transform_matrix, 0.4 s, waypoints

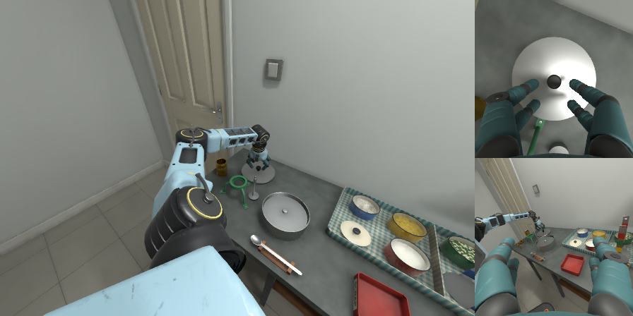R 360 -198 1148, 34 93 -15, 89 -37 -26, 112, tips 19 -66 131, 19 66 131, -19 66 131, -19 -66 131. L 453 639 873, 19 22 -96, 76 -65 0, 44, tips 19 30 131, 19 -30 131, -19 -30 131, -19 30 131. Base. Head 66 36. Camera 87 81 1399, 32 74 -59, 92 -40 0
right matrix: 0.296 0.891 0.343 0.360 0.042 -0.371 0.928 -0.198 0.954 -0.260 -0.147 1.148; gripper: 0.112; thumb: 0.019 -0.066 0.131; index: 0.019 0.066 0.131; middle: -0.019 0.066 0.131; ring: -0.019 -0.066 0.131
left matrix: 0.620 0.761 0.193 0.453 0.727 -0.649 0.222 0.639 0.294 0.002 -0.956 0.873; gripper: 0.044; thumb: 0.019 0.030 0.131; index: 0.019 -0.030 0.131; middle: -0.019 -0.030 0.131; ring: -0.019 0.030 0.131
base: 0.000 0.000 0.000
head: 1.157 0.632

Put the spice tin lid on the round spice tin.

right matrix: 0.295 0.892 0.343 0.360 0.042 -0.371 0.928 -0.198 0.954 -0.259 -0.147 1.148
left matrix: 0.620 0.761 0.192 0.452 0.727 -0.649 0.223 0.636 0.294 0.002 -0.956 0.835; gripper: 0.043; ring: -0.019 0.029 0.131
head: 1.156 0.632
